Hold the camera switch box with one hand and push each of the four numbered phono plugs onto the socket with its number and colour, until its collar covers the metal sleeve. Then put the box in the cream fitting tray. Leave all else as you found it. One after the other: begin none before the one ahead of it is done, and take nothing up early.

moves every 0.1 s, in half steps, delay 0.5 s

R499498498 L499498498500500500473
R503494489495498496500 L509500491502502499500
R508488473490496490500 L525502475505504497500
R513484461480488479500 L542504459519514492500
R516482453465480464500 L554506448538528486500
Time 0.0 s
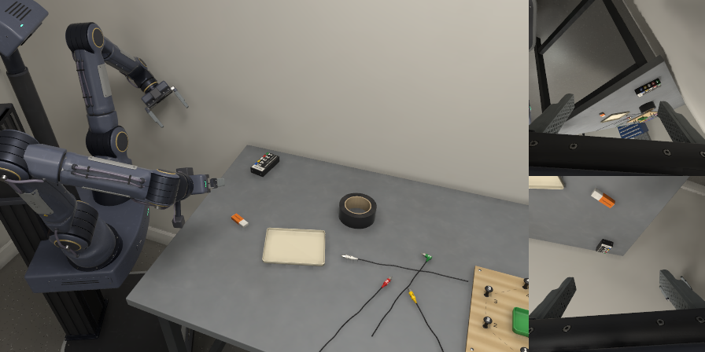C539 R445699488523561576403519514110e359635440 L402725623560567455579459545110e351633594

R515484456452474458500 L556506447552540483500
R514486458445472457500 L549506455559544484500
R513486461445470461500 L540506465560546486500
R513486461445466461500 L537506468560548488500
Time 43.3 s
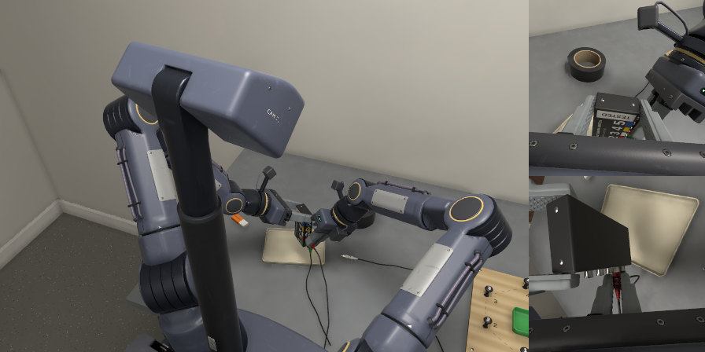C539 R517731460447584514583547531010e584649391 L514714472582551526538486409056e424619447

R502492495498500508500 L501502490501500502500
R502492492498500501500 L499504498505498504500
R504494491497498499500 L494504506507498505500
R503496494 L496502505506498503490
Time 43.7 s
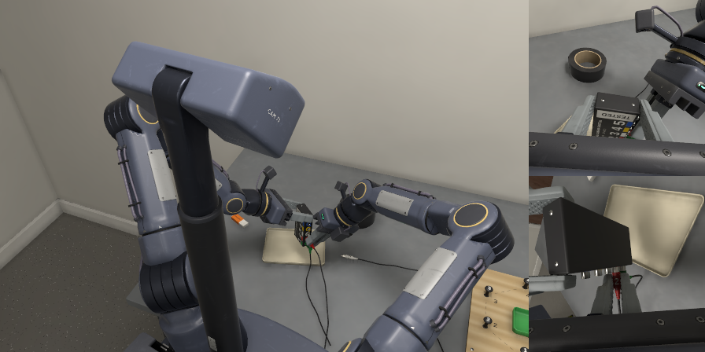C539 R516732461437577510576559527010e586654391 L515714473582551527538486409056e424619447

R502498495 L496500502504498503490
L496500502503498501490
hold
hold
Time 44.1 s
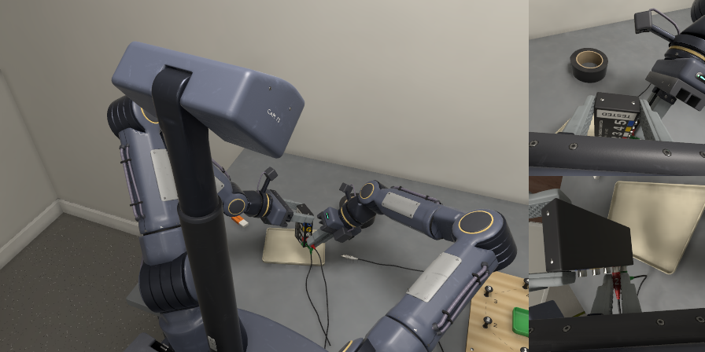C539 R517731460433574507573564525010e588658390 L515715472580552529540490409055e426618446

hold
hold
R502496495500500500512
hold
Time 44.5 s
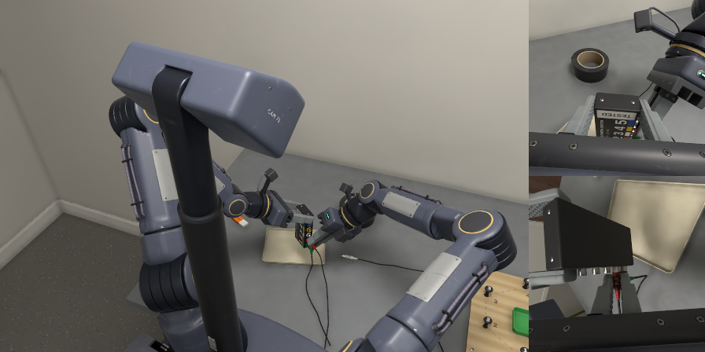C539 R517731459433574506573564525010e588658390 L515715472580552530540491409055e427618446

hold
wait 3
R516488505502498499506
R534478513504496498500
R556480524516486487500
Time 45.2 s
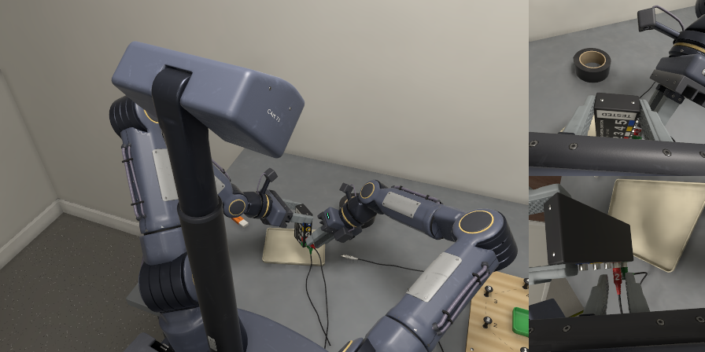C539 R517731459433574506573564525022e589658390 L514715473580552531541492409055e428618446

R571488534528474476500
R570496537535468468500
R564506534538464461500
R564514529539456463500
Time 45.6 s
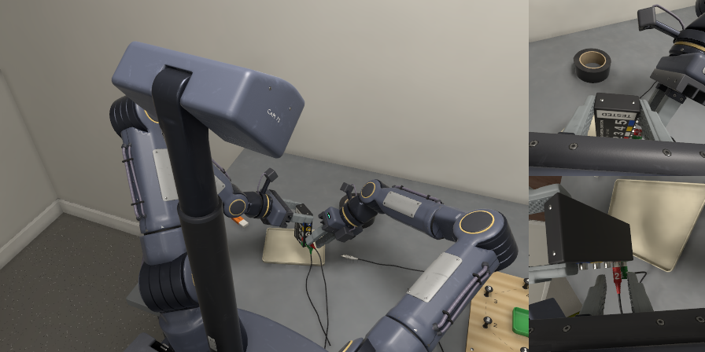C539 R519730460433574506573563526028e589657390 L514715473580552531541492409055e428618446

R568520525535446468500
R568534513529440478500
R559546500522440486500e515554503
R535556481517452489500e519548494
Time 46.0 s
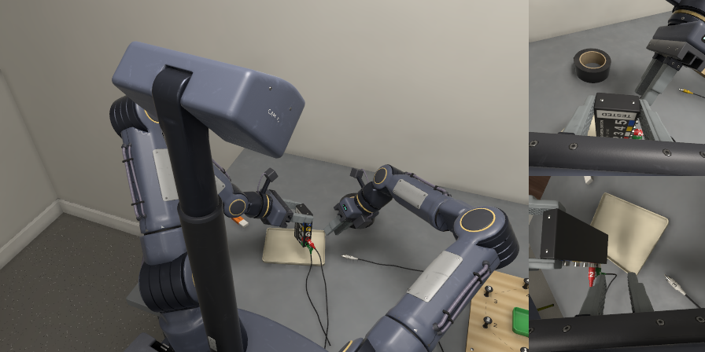C539 R533727467444582510575545548028e588655389 L514715473580552531541492409055e428618446

R509556466515464490500
R489544467510480493500
R484528479
R488514491
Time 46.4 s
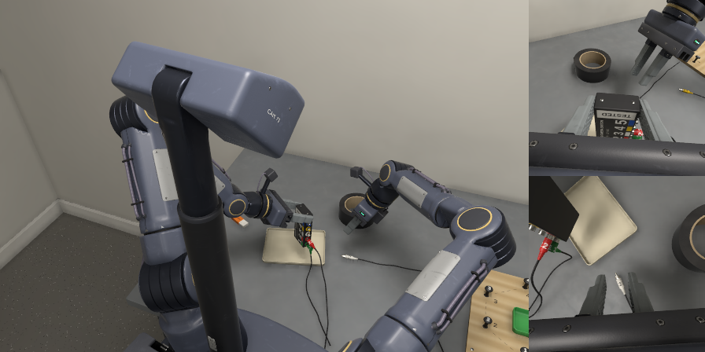C539 R547732472459590514556513582028e588657390 L514715473580552531541492409055e428618446

R495504496500500500500
hold
hold
R497510499500500500494
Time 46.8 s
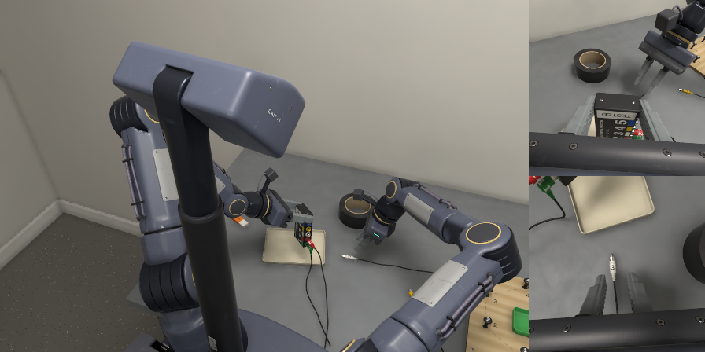C539 R550744467461591512531500595028e592664388 L514715473580552531541492409055e428617446

R494526501
R488536502
R486538503
R488530502503502501500
